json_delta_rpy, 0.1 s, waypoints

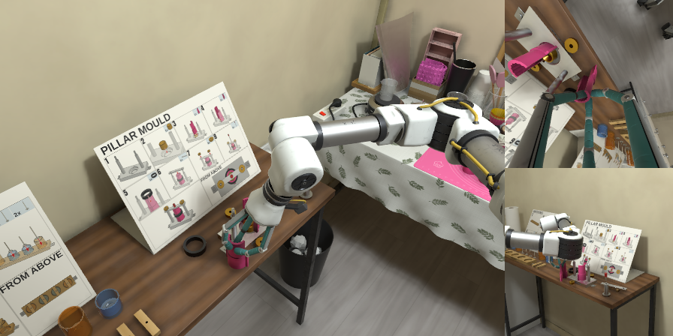R 558 -254 85, 41 11 -91, -19 98 3, 5, tips 0 -7 200, 8 5 200, -9 5 201. Base. Camera 279 223 798, 34 -68 -65, -90 -45 0

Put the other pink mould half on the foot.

{"arm": {"position": {"x": 0.0, "y": 0.6, "z": 25.7}, "rotation": {"roll": -0.3, "pitch": 0.0, "yaw": 0.4}, "grip": 0.00, "thumb": {"thumb_x": 0.0, "thumb_y": 10.5, "thumb_z": -3.6}, "index": {"index_x": -8.0, "index_y": -7.7, "index_z": -3.8}, "middle": {"middle_x": 7.2, "middle_y": -9.2, "middle_z": -3.9}}, "base": {"forward": 0.0, "left": 0.4, "turn_left": 0.0}}
